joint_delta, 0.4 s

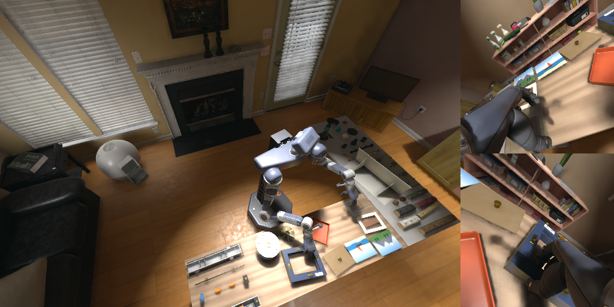R joints 32 31 -59 97 0 -86 46, 531 -162 56, 0 0 -100, 95 -30 0, 31, tips 16 24 125, 21 70 125, 4 69 125, -13 68 122, -28 65 109. L joints 78 44 -67 121 43 -91 14, 431 295 162, 0 0 -100, -100 5 0, 72, tips 15 -3 124, 24 -88 125, 6 -91 125, -10 -40 66, -22 -39 60. Torso joints 560. Base. Camera 518 -757 1587, -54 28 -79, 50 86 -3

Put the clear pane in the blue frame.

R488550536536548431481515t499492500i500507500m500508500r500509500l500514500 L628463485430568594302463t500482500i500521500m500520500r500500501l500500500 B500500500
